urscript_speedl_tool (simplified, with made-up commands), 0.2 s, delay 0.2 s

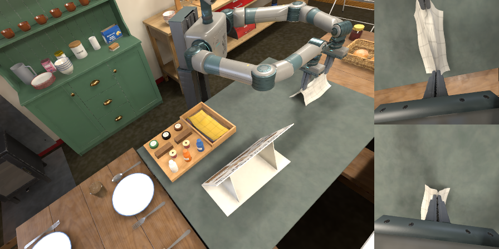R 519 883 936, 1 100 0, -56 1 83, 2. L 683 883 1048, 0 100 0, -56 0 83, 2. Base. Camera 985, -15 75 65, 98 19 0

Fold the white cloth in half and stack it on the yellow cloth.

right: speedl(in_tool([0.054, 0.065, -0.121, 0.00, 0.01, 0.24]), a=5)
right: rq_move(250)
left: speedl(in_tool([0.057, 0.012, -0.120, 0.00, -0.05, 0.24]), a=5)
left: rq_move(249)
set_base([0.000, 0.000, 0.00])
